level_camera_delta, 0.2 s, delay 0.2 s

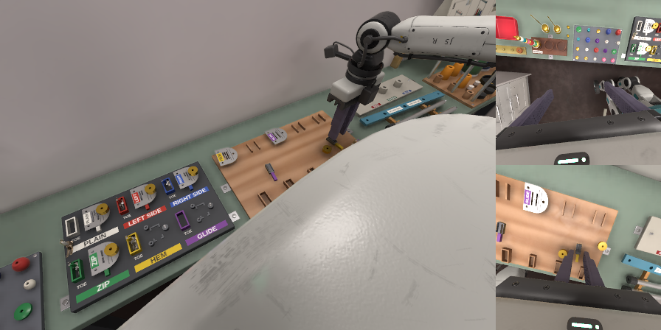R 247 464 477, 0 100 0, 81 0 59, 24. L -505 204 -144, 0 100 0, 74 0 67, 128. Base. Head -42 52. Camera 508, 0 79 61, 100 0 0

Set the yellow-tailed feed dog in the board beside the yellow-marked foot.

R499506500500500500500 L500500500 B500500500
